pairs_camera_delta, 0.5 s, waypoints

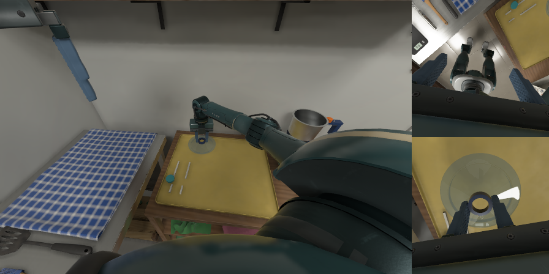R -21 14 785, -1 74 67, 100 -3 4, 39. L -211 -41 180, 0 74 67, 82 -38 43, 110. Base. Head -35 42. Camera 1426, 0 -74 -67

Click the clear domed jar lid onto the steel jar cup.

R: position x=+5 y=-67 z=-69 rotation rx=+0.2 ry=+0.7 rz=+0.7 grip=-9 | L: position x=+0 y=+0 z=+0 | base forward=+0 left=+0 turn_left=+0.0
